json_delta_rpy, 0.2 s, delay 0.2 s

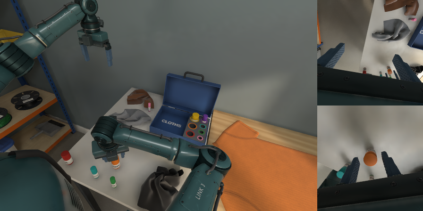R 333 15 69, 17 13 -98, 63 -78 0, 51. L 595 229 309, 0 0 -100, 0 -100 0, 110. Base. Camera 78 -235 605, 73 24 -64, 35 -93 5

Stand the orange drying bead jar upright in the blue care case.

{"right": {"position": {"x": 0.3, "y": 0.0, "z": -2.7}}}
